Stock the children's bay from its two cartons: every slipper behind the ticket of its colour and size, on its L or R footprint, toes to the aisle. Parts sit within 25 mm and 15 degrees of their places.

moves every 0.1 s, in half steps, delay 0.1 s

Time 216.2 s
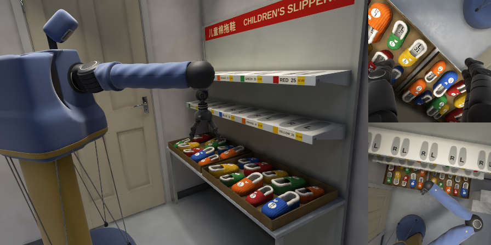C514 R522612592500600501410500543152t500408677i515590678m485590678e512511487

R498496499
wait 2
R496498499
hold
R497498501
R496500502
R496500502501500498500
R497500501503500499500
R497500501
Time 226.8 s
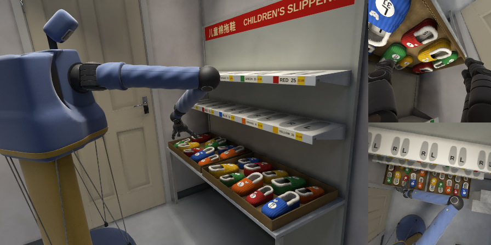C514 R489635672517576563404497529152t500408677i515590678m485590678e524518531

R502492501e501494503
R502494501501500498500e500496500
R500496500501500498500e501494503
R502494501501500498500e502492501
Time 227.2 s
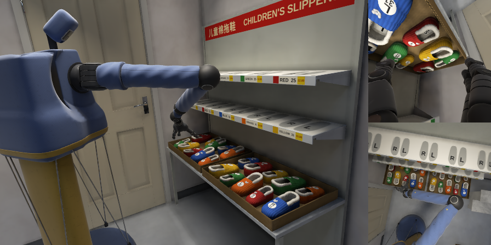C514 R490634672518575563404499529152t500408677i515590678m485590678e525517532

R500494500501500498500e501494498
R500494500e502494497
R500494500
hold
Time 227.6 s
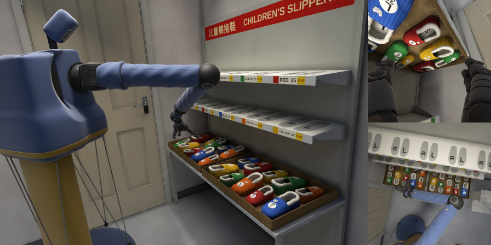C514 R490633673519575564404499529152t500408677i515590678m485590678e525515532

R498496499501500498500
R500496500
hold
R498496499
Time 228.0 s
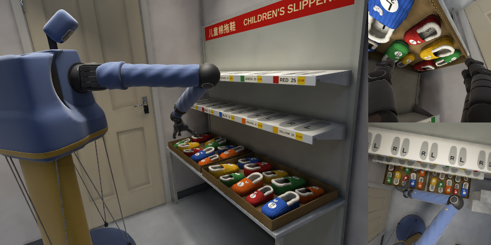C514 R491633673519574564404500529152t500408677i515590678m485590678e525515532

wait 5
R496494499
hold
hold
hold
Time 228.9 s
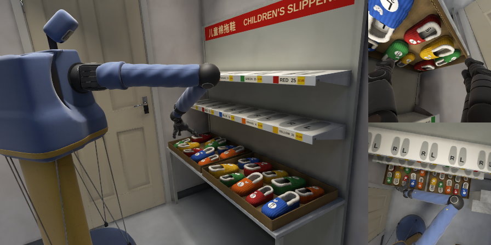C514 R491633673519574564404500529152t500408677i515590678m485590678e525515532

B501500498
B504502492
R498496499 B508505482
B513509470
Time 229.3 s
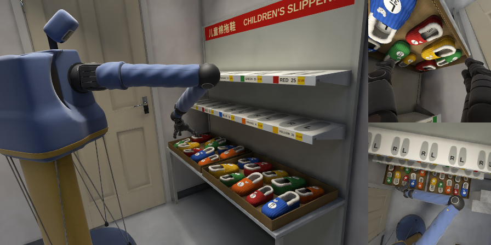C514 R494633670521574564405500532152t500408677i515590678m485590678e524515528

B518511459
B522513450
B526515442
B529517434
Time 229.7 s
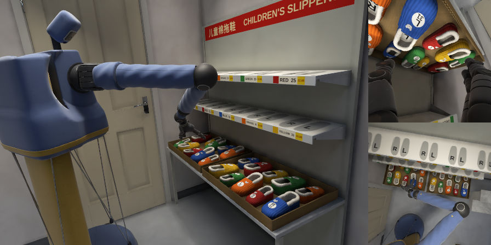C514 R508633655530574560411500545152t500408677i515590678m485590678e517515511

B531518428
B533519425
B535520422
B536521420
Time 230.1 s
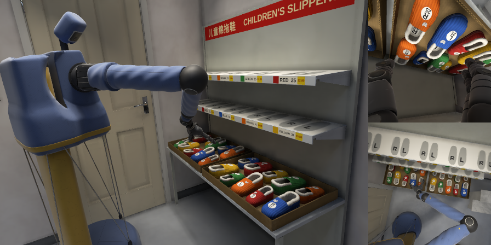C514 R525633628543574552423500564152t500408677i515590678m485590678e501515485

B535520422
B534519425
B532518427
B529517433
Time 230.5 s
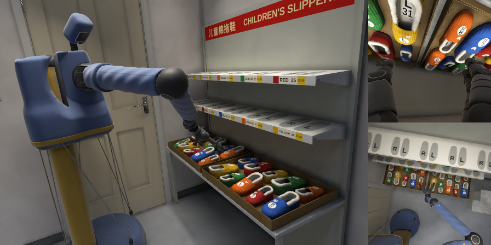C514 R535633598553574541440499580152t500408677i515590678m485590678e480515464

B526516440
B523514449
B518511459
B513508469
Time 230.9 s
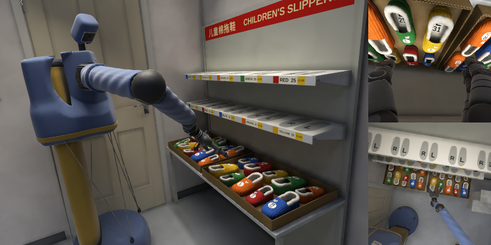C514 R539633576559574532453499588152t500408677i515590678m485590678e463515452

B509505480
B504502491
hold
hold
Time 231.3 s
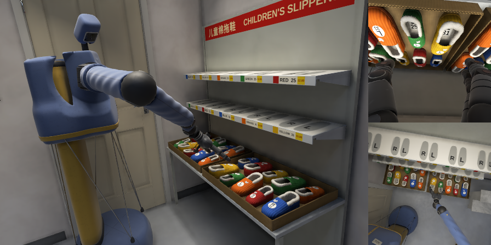C514 R539633571560574530456499590152t500408677i515590678m485590678e458515449

hold
hold
hold
R497506501e497510498
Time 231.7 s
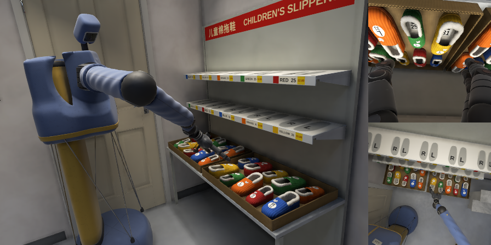C514 R539633571560574530456500590152t500408677i515590678m485590678e459515450

R497520501e497526498
R497532501e498538499
R499532502e498538499
R499520502e496526495
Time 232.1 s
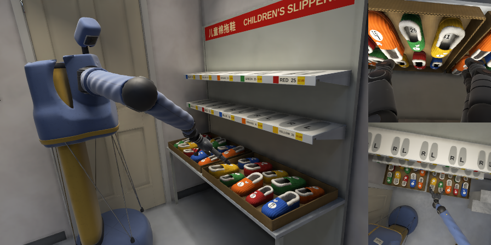C514 R539639571560574530456500590152t500408677i515590678m485590678e459522450

Re499510502
hold
hold
hold
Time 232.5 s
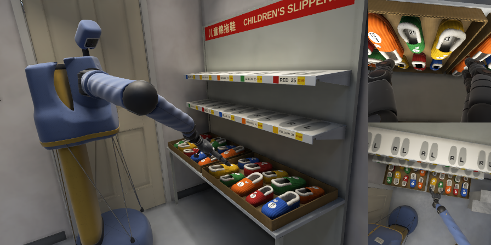C514 R539640571560574530456500590152t500408677i515590678m485590678e459523450

R505502489t500506500i500494500m500494500
R514506476t500512500i500488500m500488500
R526510459500498500500t500511500i500489500m500489500
R536516445500496500500t500509499i500490499m500490499
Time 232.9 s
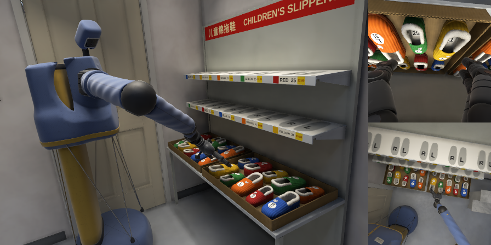C514 R542642566560574530456500590138t500419677i515579679m485579679e456523448

R543520430500496500500t500507499i500489499m500489499
R547520425t500506500i500489500m500489500
R548520424498496499500t500506500i500488500m500488500e482496488
R547522425t500507500i500494500m500494500e487498491
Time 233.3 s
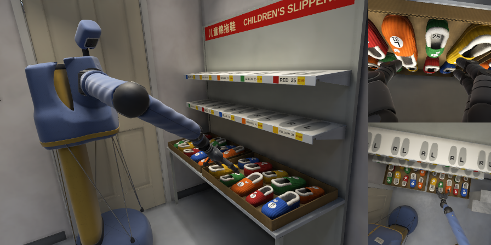C514 R552647550559575531453500588117t500427677i515566678m485566678e451523444

R546520430500498500500t500508500i500495500m500495500e492500494
R539516437500498500500t500508500i500496500m500496500e495500497
R530510453t500501500i500499500m500499500
R519506469t500504501i500492500m500492500
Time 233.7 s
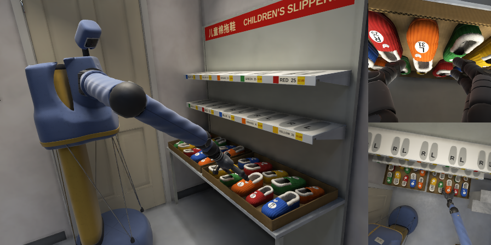C514 R561652537558575533451499587103t500435677i515561678m485561678e449523443

R507500486t500501500i500498500m500498500
Rt500504500
Rt500508500i500496500m500496500
Rt500502500i500501500m500501500
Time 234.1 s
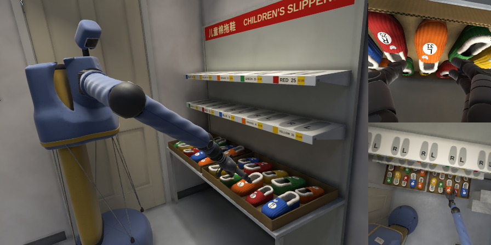C514 R562652535558575532452500588096t500439677i515558678m485558678e449523443

R499498502t500502500i500499500m500499500
R499498502500498500500i500498500m500498500
R499500502t500504500i500495500m500495500
R499514502t500501500i500499500m500499500
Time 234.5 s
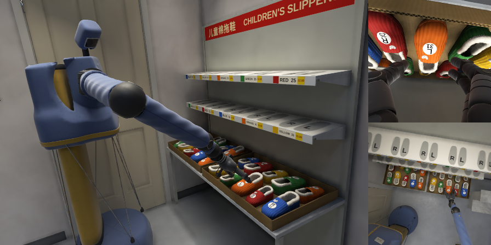C514 R563652535558575533451500587091t500441677i515555678m485555678e449523443

R499532502i500502500m500502500
R500556500499500497500
R500570500
R497564501
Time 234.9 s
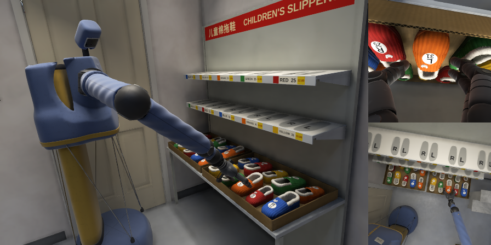C514 R563664535558574533451500587092t500442677i515556678m485556678e454527447

R497544501e525516520
R497520501
hold
hold
